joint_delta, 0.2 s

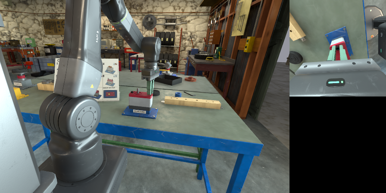R joints 16 24 98 0 58 -89, 435 -172 126, 0 0 -100, -96 29 0, 12. Torso joints 449. Base. Camera -264 -262 367, 92 15 -36, 17 -98 2

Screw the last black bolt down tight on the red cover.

R500500500499500780488 B500500500
